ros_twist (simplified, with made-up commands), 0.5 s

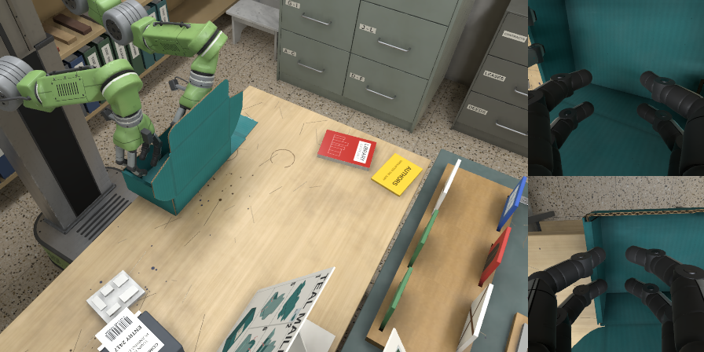R 489 -92 106, 0 0 -100, 1 100 0, 18, tips 18 -17 147, 18 17 146, -18 17 147, -18 -17 146. L 542 35 105, 3 -45 -89, 3 89 -45, 45, tips 18 30 147, 18 -31 147, -18 -31 147, -18 31 147. Base. Camera 1109 -557 934, -32 55 -77, 85 52 1

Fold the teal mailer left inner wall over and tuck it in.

right_twist: {linear: {x: 0.098, y: 0.078, z: -0.033}, angular: {x: 0.00, y: 0.00, z: 0.00}}
right_gripper: {position: 0.018}
right_thumb: {thumb_x: 0.000, thumb_y: 0.000, thumb_z: 0.000}
right_index: {index_x: 0.000, index_y: 0.000, index_z: 0.000}
right_middle: {middle_x: 0.000, middle_y: 0.000, middle_z: 0.000}
right_ring: {ring_x: 0.000, ring_y: 0.000, ring_z: 0.000}
left_twist: {linear: {x: -0.050, y: 0.226, z: -0.003}, angular: {x: 0.17, y: 0.05, z: 0.01}}
left_gripper: {position: 0.045}
left_thumb: {thumb_x: 0.000, thumb_y: 0.000, thumb_z: 0.000}
left_index: {index_x: 0.000, index_y: 0.000, index_z: 0.000}
left_middle: {middle_x: 0.000, middle_y: 0.000, middle_z: 0.000}
left_ring: {ring_x: 0.000, ring_y: 0.000, ring_z: 0.000}
cmd_vel: {linear: {x: 0.000, y: 0.000}, angular: {z: 0.000}}
